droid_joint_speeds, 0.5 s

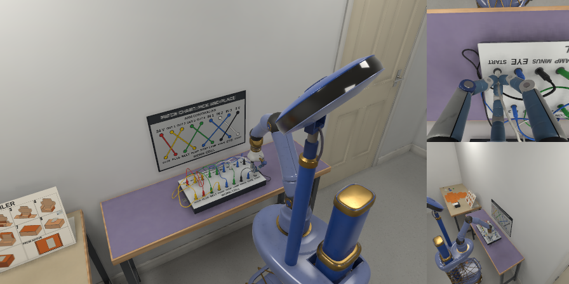R joints 5 23 -14 114 8 43 -73, 458 -116 89, 1 0 -100, 64 77 0, 2, tips 0 -8 146, 8 5 146, -7 5 146. Torso joints 514. Base. Camera -456 742 1157, 69 -44 -57, -57 -82 -6

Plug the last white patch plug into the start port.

[0.00, 0.00, 0.00, 0.00, 0.00, 0.00, 0.00, 1.00, 0.000, -0.036, 0.012, 0.036, 0.021, 0.017, -0.035, 0.020, 0.017, -0.001, 0.000, 0.000, 0.000]
